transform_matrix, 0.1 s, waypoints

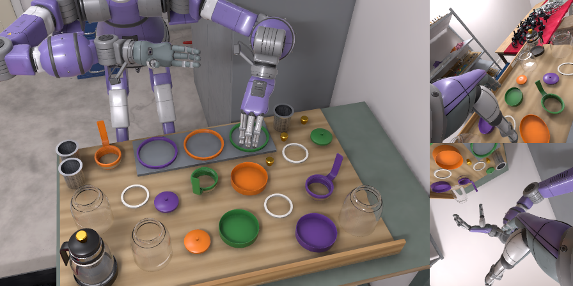R 483 131 401, 81 44 39, -34 89 -32, 96, tips 15 -12 123, 21 106 124, 4 106 125, -13 107 122. L 611 299 275, 0 0 -100, -90 43 0, 96, tips 15 12 123, 21 -106 124, 4 -106 125, -13 -107 122. Base. Camera 1416 77 1125, -66 11 -74, 16 99 0
right matrix: 0.485 -0.336 0.807 0.483 -0.124 0.887 0.444 0.131 -0.865 -0.316 0.389 0.401; gripper: 0.096; thumb: 0.015 -0.012 0.123; index: 0.021 0.106 0.124; middle: 0.004 0.106 0.125; ring: -0.013 0.107 0.122
left matrix: -0.428 -0.904 0.001 0.611 -0.904 0.428 0.001 0.299 -0.001 0.000 -1.000 0.275; gripper: 0.096; thumb: 0.015 0.012 0.123; index: 0.021 -0.106 0.124; middle: 0.004 -0.106 0.125; ring: -0.013 -0.107 0.122
base: 0.000 0.000 0.000

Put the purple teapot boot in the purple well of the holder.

right matrix: 0.254 -0.240 0.937 0.516 -0.082 0.960 0.268 0.103 -0.964 -0.145 0.224 0.394
left matrix: -0.430 -0.903 0.004 0.612 -0.903 0.430 -0.001 0.299 -0.001 -0.004 -1.000 0.275
